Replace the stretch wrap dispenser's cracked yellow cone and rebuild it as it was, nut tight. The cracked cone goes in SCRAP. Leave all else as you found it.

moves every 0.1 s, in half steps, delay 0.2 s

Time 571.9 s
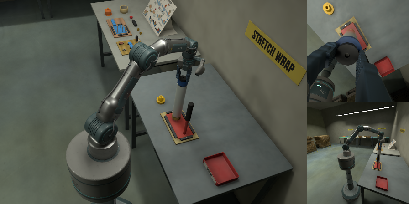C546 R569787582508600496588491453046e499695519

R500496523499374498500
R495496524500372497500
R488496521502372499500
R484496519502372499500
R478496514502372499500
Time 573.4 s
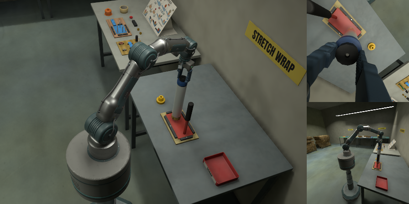C546 R558787588493600504412492548046e498695519

R503496468499372498500
R512496469499374498500
R517496472499374498500
R522496476498372497500
R523496480498372497500
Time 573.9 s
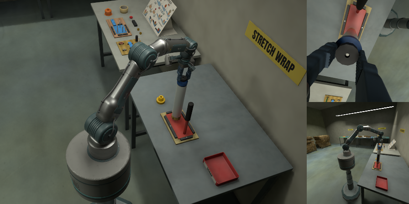C546 R559787581493600496419492442046e499695518

R526496488499374496500
R527496492500374497500
R527496500500372497500
R525496504500380497510
R516496501500422497500
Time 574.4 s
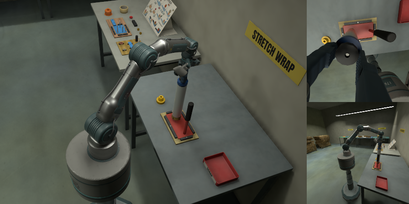C546 R564787579500600492506492401046e499695518

R508496497500468497513
hold
R498498494502510499500
R489498488500552500500
R480498483500596500500
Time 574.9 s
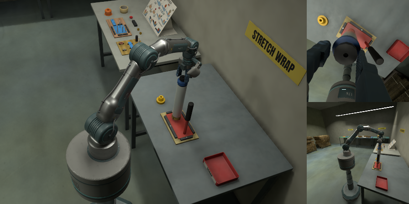C546 R568787579505600493560491420059e499695518

R470498487500622500500
R465498494501628502500
R465498504501628502500
R468498511501628502500
R473498518501628502500
